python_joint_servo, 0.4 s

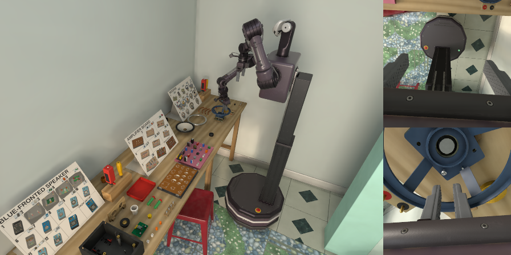R joints 73 26 -114 71 -69 -8 -101, 459 -227 894, -12 -21 -97, 86 -51 0, 17. L joints 156 10 -114 122 -41 49 -150, 308 -19 1310, 0 0 -100, 0 -100 0, 110. Torso joints 925. Base. Camera -138 1579 1964, 38 -73 -57, -88 -48 3
right.servo_j([1.270, 0.454, -1.996, 1.238, -1.199, -0.140, -1.765])
right.gripper.move(0.017)
left.servo_j([2.726, 0.174, -1.988, 2.134, -0.720, 0.850, -2.612])
left.gripper.move(0.110)
torso.move(0.925)
base.move(0.000, 0.000, 0.000)

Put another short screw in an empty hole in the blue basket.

right.servo_j([1.361, 0.699, -2.020, 1.427, -1.198, -0.164, -1.893])
left.servo_j([2.726, 0.174, -1.989, 2.134, -0.720, 0.850, -2.613])
